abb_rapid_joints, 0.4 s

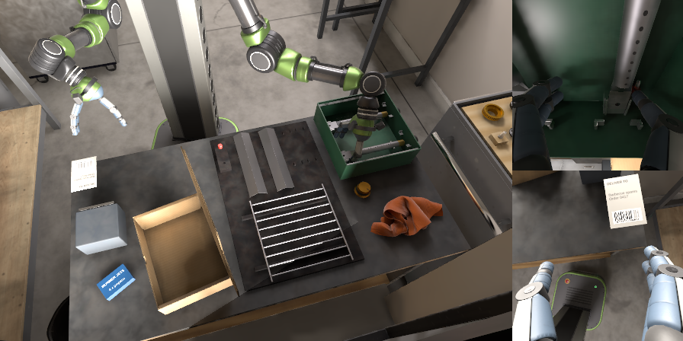R joints 5 -26 137 48 -97 71, 373 -142 134, 48 13 -87, 26 -97 0, 126, tips 0 -75 146, 12 74 147, -12 74 147. L joints 68 21 77 41 -84 130, 357 655 43, 7 -25 -97, 98 21 2, 101, tips 0 60 145, 12 -58 147, -12 -58 147. Torso joints 649. Base. Camera 1009 386 982, -50 -2 -86, -5 100 0
T_ROB_R: MoveAbsJ [5.4,-25.8,137.3,47.8,-96.7,71.0], vmax, fine, tool0;
T_ROB_R: g_MoveTo 126.1;
T_ROB_R: Set_thumb [0.0,-74.9,145.6];
T_ROB_R: Set_index [11.5,73.7,146.7];
T_ROB_R: Set_middle [-11.5,73.6,146.7];
T_ROB_L: MoveAbsJ [68.1,20.6,76.5,41.2,-83.6,129.7], vmax, fine, tool0;
T_ROB_L: g_MoveTo 100.6;
T_ROB_L: Set_thumb [0.0,59.6,145.2];
T_ROB_L: Set_index [11.5,-57.8,146.5];
T_ROB_L: Set_middle [-11.5,-58.3,146.6];
Set_torso [648.9];
Set_base [0.0,0.0,0.0];

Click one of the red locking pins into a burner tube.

T_ROB_L: MoveAbsJ [68.7,23.0,72.8,41.1,-83.0,128.5], vmax, fine, tool0;
T_ROB_L: g_MoveTo 99.6;
T_ROB_L: Set_thumb [0.0,58.6,145.4];
T_ROB_L: Set_index [11.5,-57.2,147.2];
T_ROB_L: Set_middle [-11.5,-58.4,146.5];
Set_base [0.0,-0.1,0.0];
